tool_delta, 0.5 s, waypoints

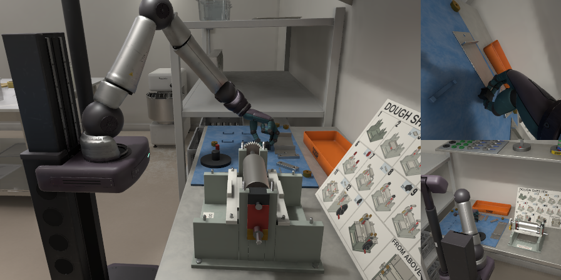R 191 404 1065, 17 93 -32, 98 -13 14, 21, tips 15 29 124, 23 65 125, 6 65 125, -10 41 57, -22 41 52. Base. Camera 439, -1 34 94, 100 2 0

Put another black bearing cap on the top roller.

R424480470512495534485t501512497i499494498m500494498r500500500l500500500 B500500500
